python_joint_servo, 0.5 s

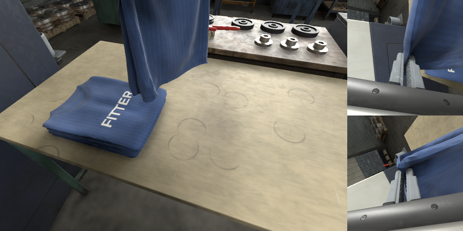R joints 109 28 -81 62 -72 57 78, 650 -77 1237, 57 62 -53, -36 -39 -85, 7. L joints 146 -6 -122 76 -81 98 16, 500 61 1237, 58 62 -53, -36 -39 -85, 7. Torso joints 386. Base. Head 0 49. Camera 119 0 1256, 66 0 -75, 0 -100 0
right.servo_j([1.900, 0.494, -1.411, 1.076, -1.254, 0.987, 1.358])
right.gripper.move(0.007)
left.servo_j([2.546, -0.106, -2.127, 1.328, -1.419, 1.716, 0.285])
left.gripper.move(0.007)
torso.move(0.386)
base.move(0.000, 0.000, 0.000)
head.move(0.000, 0.850)

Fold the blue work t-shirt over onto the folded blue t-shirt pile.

right.servo_j([1.900, 0.497, -1.411, 1.081, -1.255, 0.984, 1.360])
left.servo_j([2.547, -0.108, -2.126, 1.329, -1.419, 1.718, 0.286])
left.gripper.move(0.006)
base.move(0.000, 0.000, 0.304)
